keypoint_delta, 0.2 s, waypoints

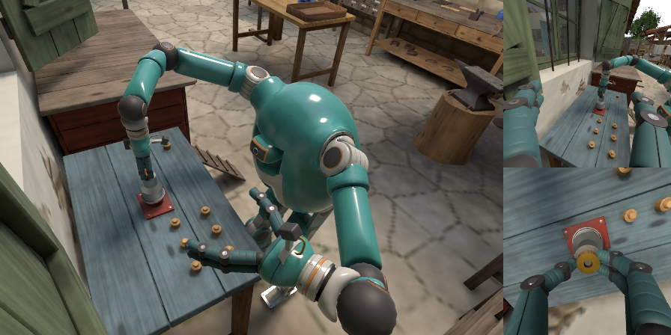R -302 692 708, 0 100 -1, 28 -1 -96, 26, tips 0 -22 145, 12 21 147, -12 21 146. L -15 400 301, -78 7 62, 62 -2 78, 126, tips 0 75 145, 12 -74 147, -12 -74 147. Base. Camera 852, 4 68 73, 100 -6 0

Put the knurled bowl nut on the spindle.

R500500500504499486496499514t500503500i500498499m500498499 L500500500
